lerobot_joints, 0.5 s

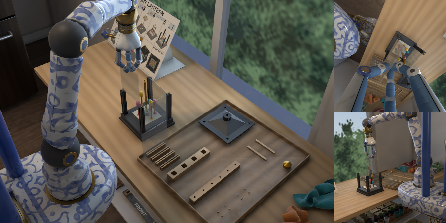R joints -4 12 26 94 -6 80 32, 423 177 304, -6 -5 -100, 100 0 -6, 1, tips 0 -11 146, 7 4 146, -6 4 146. Torso joints 579. Base. Camera -152 -791 1135, 45 58 -68, 79 -61 0
{"j1.pos": -4.5, "j2.pos": 12.1, "j3.pos": 26.3, "j4.pos": 93.9, "j5.pos": -6.5, "j6.pos": 79.7, "j7.pos": 31.7, "grip.pos": 1, "thumb_x.pos": 0.0, "thumb_y.pos": -10.6, "thumb_z.pos": 145.9, "index_x.pos": 6.5, "index_y.pos": 4.0, "index_z.pos": 145.7, "middle_x.pos": -5.6, "middle_y.pos": 4.0, "middle_z.pos": 145.7, "t1.pos": 578.9, "forward.pos": 0.0, "left.pos": 0.0, "turn_left.pos": 0.0}

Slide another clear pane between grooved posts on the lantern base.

{"j1.pos": -4.5, "j2.pos": 12.7, "j3.pos": 26.0, "j4.pos": 95.7, "j5.pos": -6.5, "j6.pos": 76.8, "j7.pos": 32.6, "grip.pos": 0, "thumb_x.pos": 0.0, "thumb_y.pos": -3.2, "thumb_z.pos": 142.4, "index_x.pos": -3.1, "index_y.pos": -1.5, "index_z.pos": 139.5, "middle_x.pos": 3.3, "middle_y.pos": -1.5, "middle_z.pos": 140.2, "t1.pos": 578.9, "forward.pos": 0.0, "left.pos": 0.1, "turn_left.pos": 0.0}
